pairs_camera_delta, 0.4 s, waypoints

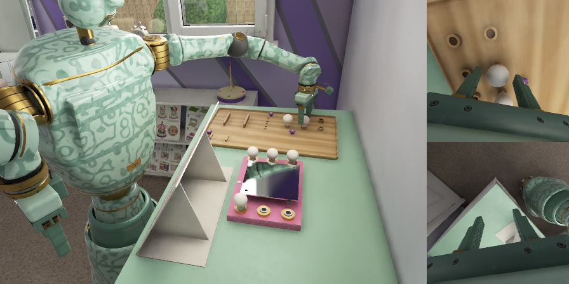R -277 168 548, 7 84 54, -72 -33 61, 53. L 379 -100 1301, 8 85 52, -64 44 -62, 58. Base. Camera 700, -7 -84 -54

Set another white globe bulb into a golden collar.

R: position x=+0 y=+0 z=+0 | L: position x=+1 y=+5 z=+3 rotation rx=+0.0 ry=+0.1 rz=-0.1 | base forward=+0 left=+0 turn_left=+0.0
